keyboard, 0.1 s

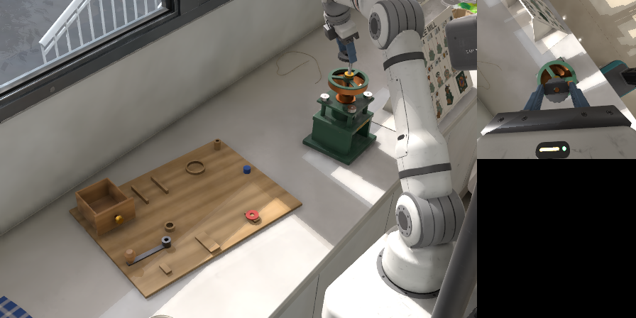R 324 907 1579, 33 94 11, 33 0 -94, 51. Base. Camera 1233, 1 64 77, 100 -2 0

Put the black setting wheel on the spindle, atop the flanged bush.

> d2 x10
